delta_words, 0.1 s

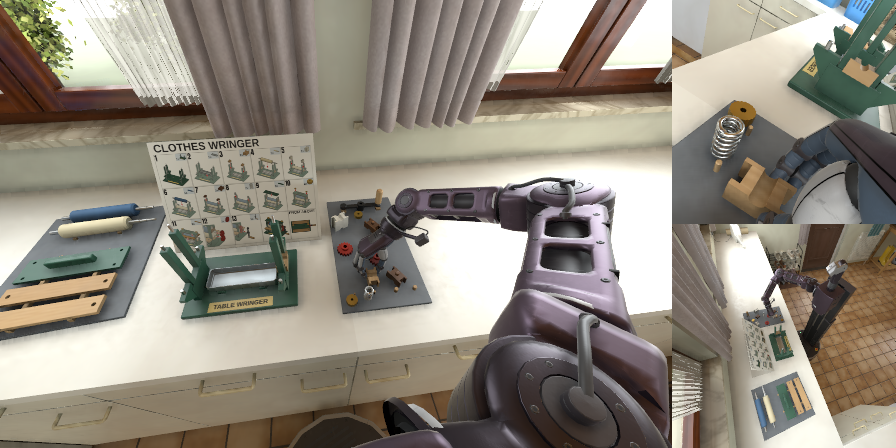R 90 538 347, 5 97 -25, -99 0 -16, 20, tips 13 24 104, 20 56 105, 4 56 104, -8 34 51, -17 33 46. Base. Head -28 46. Camera 563, 0 72 69, 100 0 0

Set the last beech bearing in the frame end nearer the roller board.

R up 7 close 15t503526489i498485495m500486494r499500498l500500498 B500500500
